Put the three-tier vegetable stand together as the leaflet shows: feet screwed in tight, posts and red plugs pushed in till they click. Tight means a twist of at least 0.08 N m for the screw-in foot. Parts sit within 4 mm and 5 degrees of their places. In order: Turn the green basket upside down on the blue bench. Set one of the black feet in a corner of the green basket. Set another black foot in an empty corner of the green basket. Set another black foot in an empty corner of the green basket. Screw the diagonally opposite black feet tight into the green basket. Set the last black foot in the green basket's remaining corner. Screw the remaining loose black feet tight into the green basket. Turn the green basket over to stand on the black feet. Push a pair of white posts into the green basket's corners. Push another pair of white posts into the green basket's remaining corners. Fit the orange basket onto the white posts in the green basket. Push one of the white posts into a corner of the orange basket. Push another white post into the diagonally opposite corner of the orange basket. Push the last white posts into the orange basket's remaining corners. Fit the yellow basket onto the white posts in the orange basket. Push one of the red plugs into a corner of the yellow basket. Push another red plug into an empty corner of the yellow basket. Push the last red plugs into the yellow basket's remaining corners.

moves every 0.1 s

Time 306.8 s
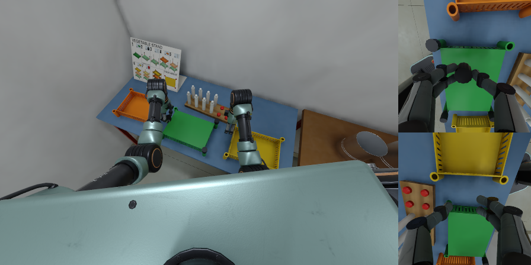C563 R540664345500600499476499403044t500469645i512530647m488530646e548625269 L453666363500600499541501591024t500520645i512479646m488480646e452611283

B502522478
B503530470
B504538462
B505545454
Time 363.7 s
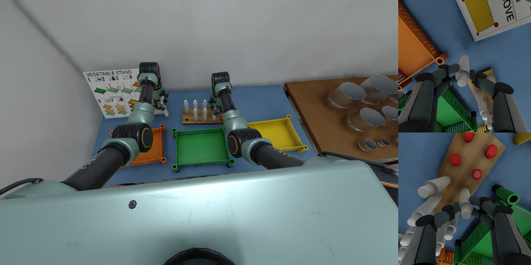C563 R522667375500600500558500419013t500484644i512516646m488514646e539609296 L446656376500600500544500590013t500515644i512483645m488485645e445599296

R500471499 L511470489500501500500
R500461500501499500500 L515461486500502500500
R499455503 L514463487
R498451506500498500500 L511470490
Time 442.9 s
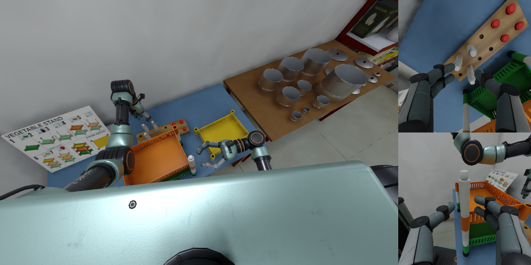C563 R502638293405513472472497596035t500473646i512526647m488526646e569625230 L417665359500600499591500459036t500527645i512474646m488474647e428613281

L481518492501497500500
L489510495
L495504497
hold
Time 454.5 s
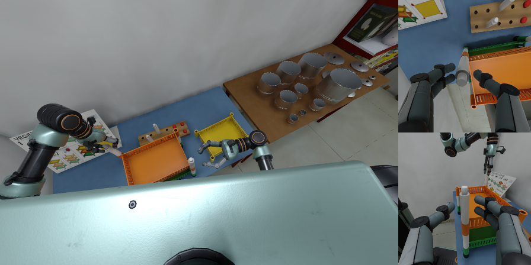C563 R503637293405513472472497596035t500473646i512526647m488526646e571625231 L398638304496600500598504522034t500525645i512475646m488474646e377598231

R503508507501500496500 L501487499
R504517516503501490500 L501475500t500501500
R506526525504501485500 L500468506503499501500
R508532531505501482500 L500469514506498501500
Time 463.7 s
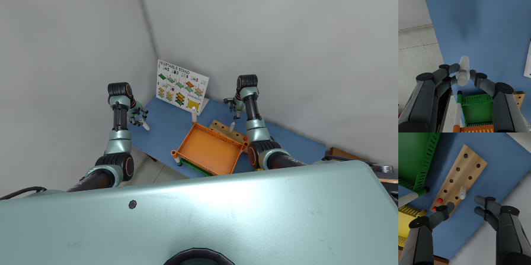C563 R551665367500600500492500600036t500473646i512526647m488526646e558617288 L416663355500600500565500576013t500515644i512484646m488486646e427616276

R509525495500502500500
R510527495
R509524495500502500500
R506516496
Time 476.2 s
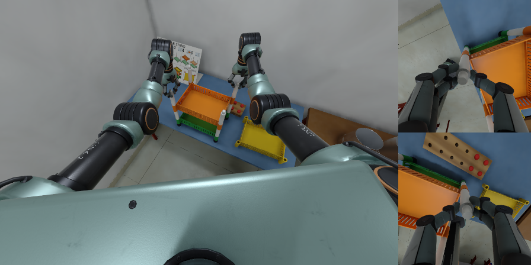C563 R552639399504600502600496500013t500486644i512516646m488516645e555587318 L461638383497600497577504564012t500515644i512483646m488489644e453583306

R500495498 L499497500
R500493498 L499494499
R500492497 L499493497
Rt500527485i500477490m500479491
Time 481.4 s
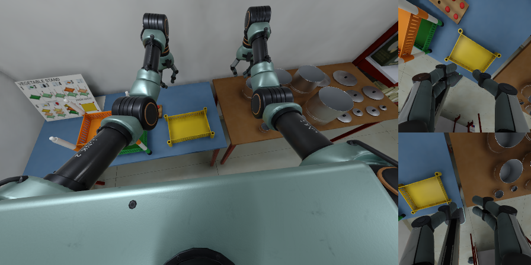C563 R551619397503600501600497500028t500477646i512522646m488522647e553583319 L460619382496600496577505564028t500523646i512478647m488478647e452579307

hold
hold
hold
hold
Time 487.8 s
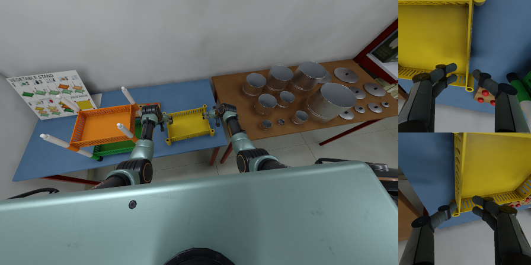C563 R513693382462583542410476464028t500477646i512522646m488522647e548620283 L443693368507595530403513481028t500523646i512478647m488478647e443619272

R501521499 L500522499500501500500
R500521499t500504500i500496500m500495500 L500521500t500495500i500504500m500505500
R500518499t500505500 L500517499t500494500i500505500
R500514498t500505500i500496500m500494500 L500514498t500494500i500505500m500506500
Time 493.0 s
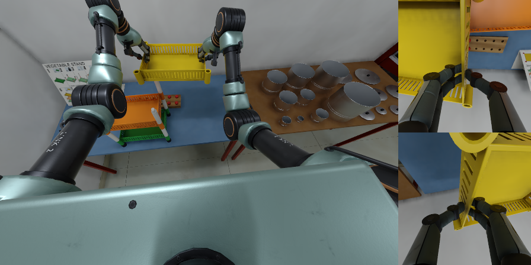C563 R505602403471582549404477483000t500493644i512508646m488507647e537596308 L433602403512595528401513501000t500507645i512493646m488493647e436571313

B471560518
B471559518
B472557518
B473555517
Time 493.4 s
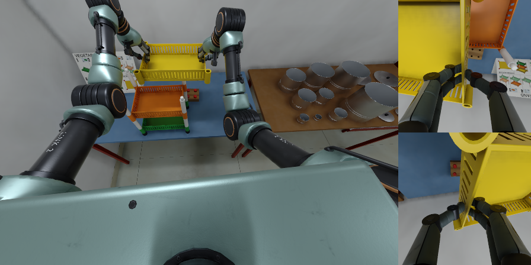C563 R505602403471582549404477483000t500493644i512508646m488507647e534596307 L433602403513595528401513501000t500507645i512493646m488493647e433571311

B477548514
Rt500525485i500475484m500472483 B479543513
B484534510
B487526508
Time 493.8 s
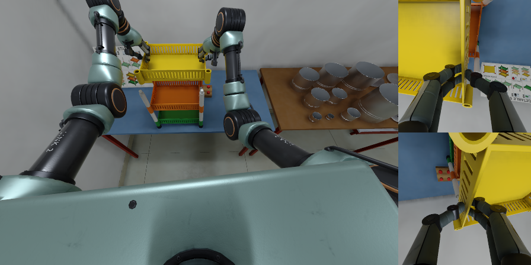C563 R506601403472582549404477483000t500493644i512508646m488507647e535596308 L433602404513595528401513501000t500507645i512493646m488493647e434571312

Lt500472483i500524485m500527484 B492517505
hold
hold
hold
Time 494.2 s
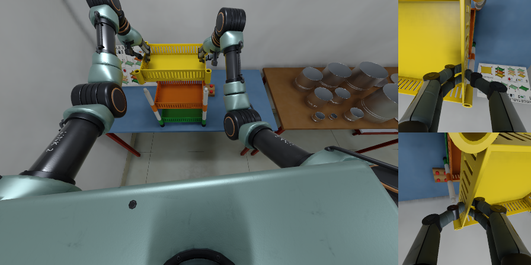C563 R506602404472582549404477483000t500493644i512508646m488507647e534596308 L433602404513595528401513501000t500507645i512493646m488493647e433571311

hold
hold
hold
hold
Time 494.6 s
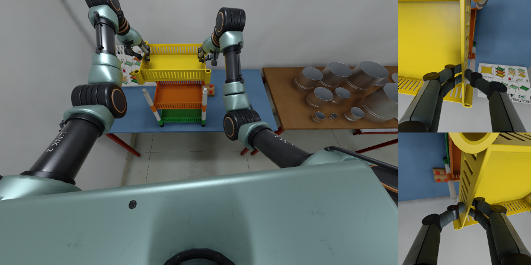C563 R505602403471582549404477483000t500493644i512508646m488507647e534596307 L433602403512595528401513501000t500507645i512493646m488493647e433571311

hold
hold
hold
R500502498 L500502498
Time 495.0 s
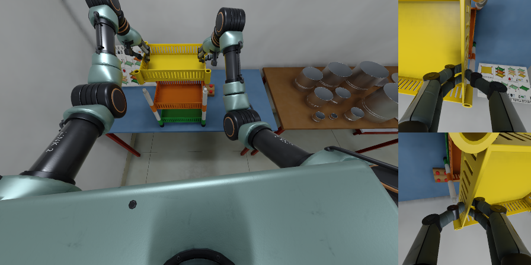C563 R505602403471582549404477483000t500493644i512508646m488507647e533596307 L433602403512595528401513501000t500507645i512493646m488493647e432571311

R497506497500501500500 L497506498500501500500
R496507496t500525486i500474484 L496507498
R497505497 L497506498
R499502498 L499503499
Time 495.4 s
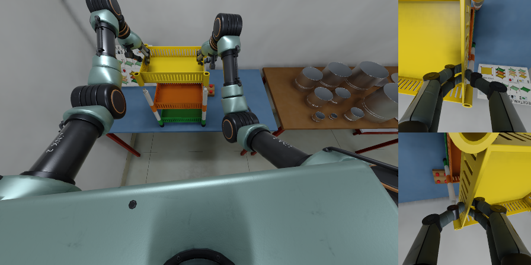C563 R504605403472582549404477484000t500493644i512508646m488507647e533597306 L432605404513595528401513502000t500507645i512493646m488493647e432572311

R500501498 L500501499
hold
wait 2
Lt500473484
hold
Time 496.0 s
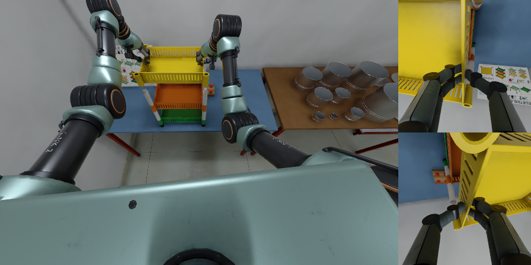C563 R504605403472582549404477484000t500493644i512508646m488507647e532597306 L431606404513595528401513502000t500507645i512493646m488493647e432572311

L501498497
L501498496
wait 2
Rt500524486i500474483m500471482
hold
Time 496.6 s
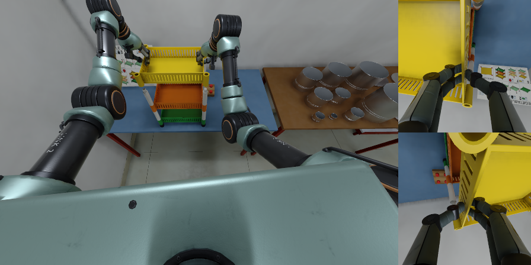C563 R504605403472582549404477484000t500493644i512508646m488507647e532597306 L431605403513595528401513502000t500507645i512493646m488493647e432572310

R501501499501500500500 L501500498501501500500
R501504499502501500500 L501505499502501499500
R500508498503501500500 L500509499503500499500
R500510498 L500510498502500500500
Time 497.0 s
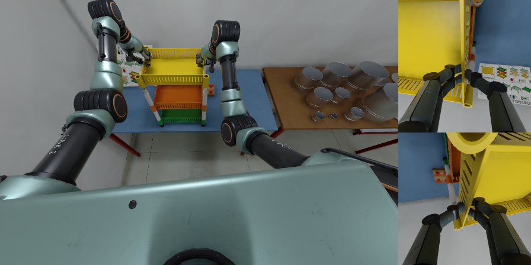C563 R504609403473581552404478484000t500493644i512508646m488507647e532599304 L431609404514594530401513503000t500507645i512493646m488493647e432575309

R501509498 L500509498
R501507499 L501507498
R501506499 L501506498
R501505498 L501505498
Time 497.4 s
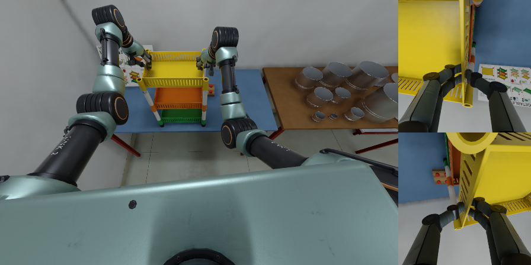C563 R504612403473581552404478484000t500493644i512508646m488507647e532601302 L431612404513594530401513503000t500507645i512493646m488493647e432577309

R501505498 L501505498
R501504498 L500505498
R500503498 L500503498
Rt500524487 Li500525485m500528483
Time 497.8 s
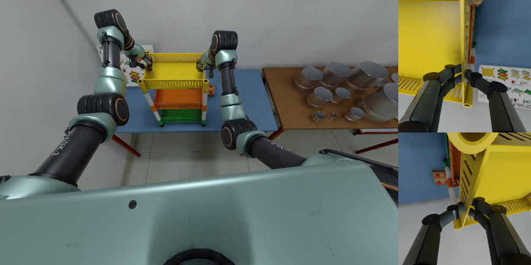C563 R504615403473581552404478484000t500493644i512508646m488507647e532602301 L431615404513594530401513503000t500507645i512493646m488493647e432578308

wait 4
R501498498
hold
R501498498
hold
hold
R501501498 L501501497
R501504498 L501504497
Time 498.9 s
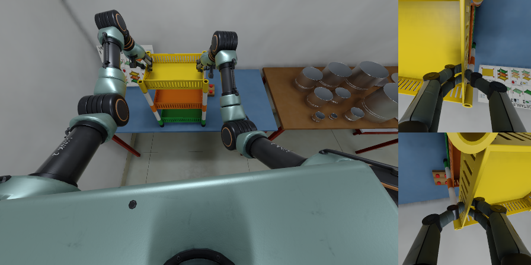C563 R504615403473581552404478484000t500493644i512508646m488507647e532602301 L432616404513594530401513503000t500507645i512493646m488493647e432578308

R501504498 L501504498
R501503498t500518491i500479488m500477487 L500503498t500480489i500520489m500522488
Rt500506498i500493497m500492497 Lt500493497i500507497m500508497
Rt500499500i500501500m500501500 Lt500501500i500499500m500499500
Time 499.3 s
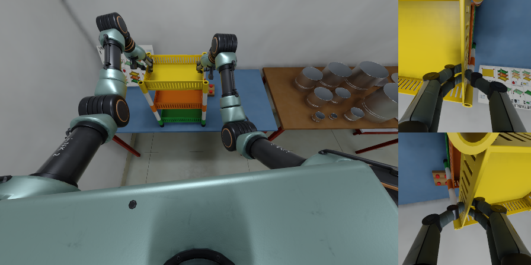C563 R504616403473581552404478484000t500492645i512509646m488508648e532603301 L431617404513594531401513503000t500508645i512492646m488492647e432579308

Rt500498500i500502500m500502500 Lt500502500i500498500m500498500
R500500499t500497499i500502499m500503499 Lt500503500i500497500m500497500
Rt500496500i500503499m500503499 Lt500504500i500497500m500497500
Rt500486500i500512500m500513499 L501499498t500513500i500488500m500487499
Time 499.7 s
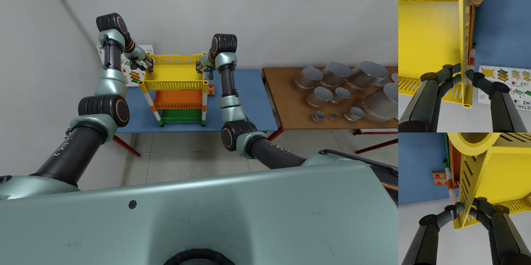C563 R504617403473581552404478484007t500488645i512512646m488512647e533603301 L431617404513594530401513503007t500512645i512488647m488489647e432579308

Rt500487501 Lm500488499
Rt500491501i500508501m500509500 Lm500491499
Rm500503500
Ri500501500 Lm500499500
hold
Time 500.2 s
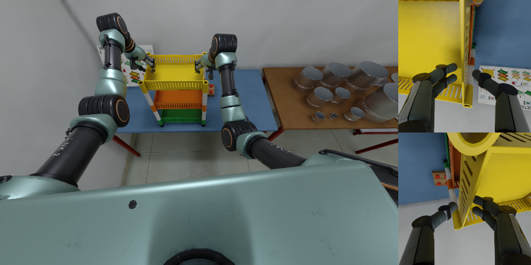C563 R504617403473581552404478484028t500477646i512522647m488522647e533603301 L431617404513594530401513503028t500523645i512478647m488478646e432579308

hold
R501491498 L500487498
R501483498 L500475498t500505500i500495500m500495500
R500476499 L501466498t500506500i500494500m500494500
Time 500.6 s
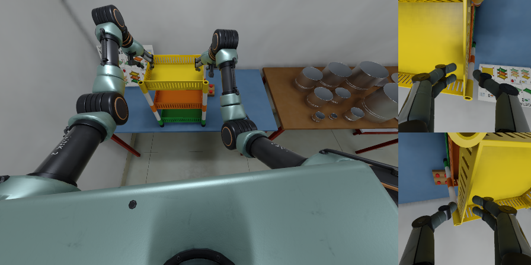C563 R504612402473581552404478484028t500477646i512522647m488522647e532602302 L431610404513594530401513503032t500525645i512476647m488476646e432577309

R500474499 L501463498
R500477498 L501467498
R500484498 L500477498
R500492499 L500487498
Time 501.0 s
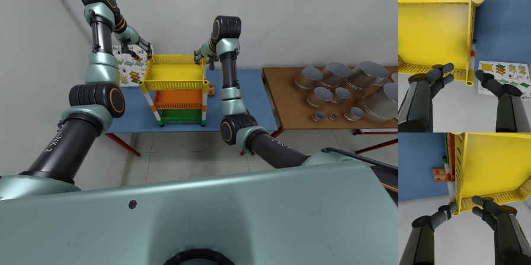C563 R504604403473581552404478484028t500477646i512522647m488522647e532598305 L431598404513594531401513503040t500529645i512472647m488472646e431571311

hold
R501499499
hold
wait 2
B501500498
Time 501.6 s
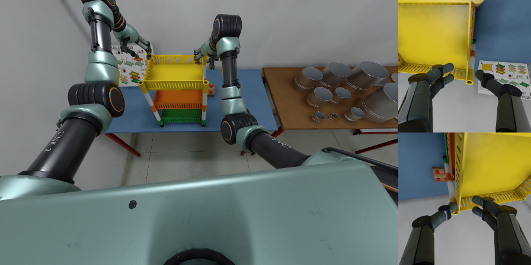C563 R504604403473581552404478484028t500477646i512522647m488522647e532598305 L431598404513594530401513503040t500529645i512472647m488472647e431570311

B505500493
L501499499 B511501485
B517501476
B522502468
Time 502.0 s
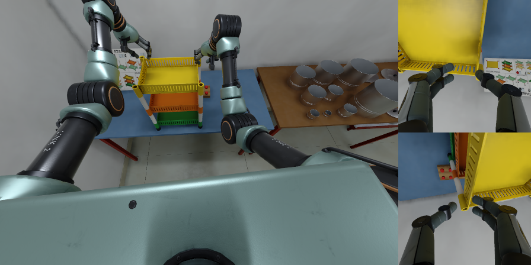C563 R504604403473581552404478484028t500477646i512522647m488522647e531598306 L431598405514594531401513503040t500529645i512472647m488472646e431570311

B527502462
B533502454
B537501448
B541501442
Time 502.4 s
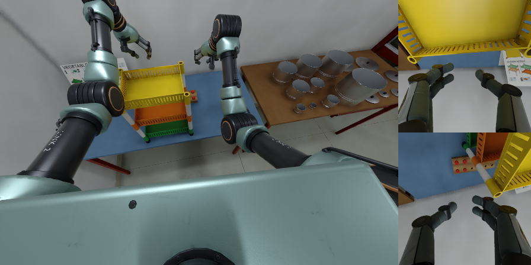C563 R504604403473581552404478484028t500477646i512522647m488522647e531598304 L432598404514594530401513503040t500529645i512472647m488472646e430570308

B545501435
B548501430
B551501427
B554501423
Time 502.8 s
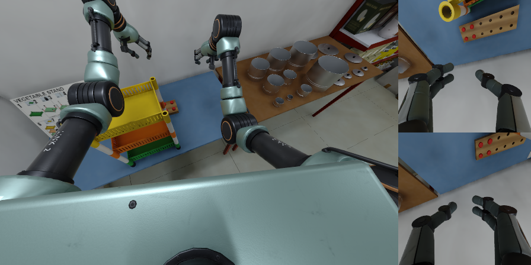C563 R504604403473581552404478484028t500477646i512522647m488522647e530598303 L431598404514594530401513503040t500529645i512472647m488472646e430570307

B556501420
B556501419
B557501418
R502498497500500500500 B558500416
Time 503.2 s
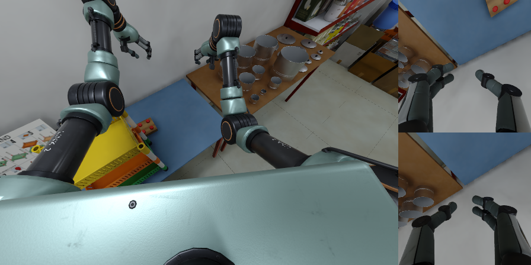C563 R504604403473581552404478484028t500477646i512522647m488522647e530598303 L432598404514594530401513503040t500529645i512472647m488472646e430570306

B557500419
B556501420
B556501421
B553501424
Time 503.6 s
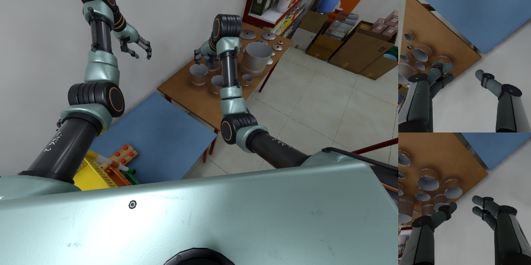C563 R504604403473581552404478484028t500477646i512522647m488522647e530598303 L432598404514594530401513503040t500529645i512472647m488472646e430570306

R502499499 B549501430
B547501432
B544501437
B539501444
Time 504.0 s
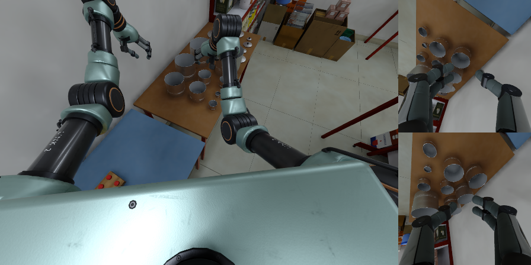C563 R504604402473581552404478484028t500477646i512522647m488522647e530598303 L431598404513594530401513503040t500529645i512472647m488472646e430570307

B534502451
B530502457
B524501465
B519501472
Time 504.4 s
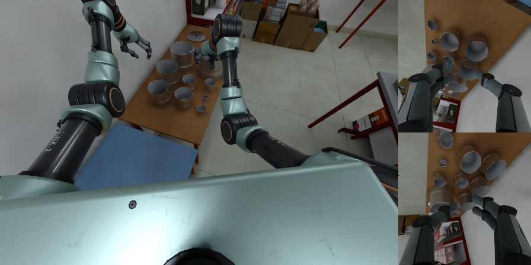C563 R504604402473581552404478484028t500477646i512522647m488522647e531598303 L432598403513594530401513503040t500529645i512472647m488472646e431570308

B513501480
B508501488
hold
hold
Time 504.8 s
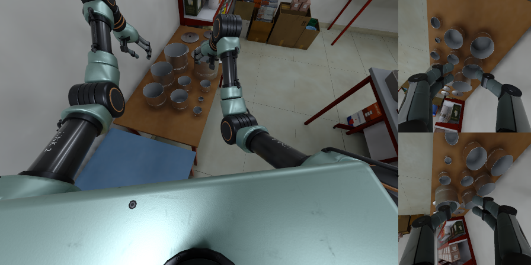C563 R504604402473581552404478484028t500477646i512522647m488522647e531598304 L431598403513594530401513503040t500529645i512472647m488472646e431570310

hold
hold
hold
R501500500
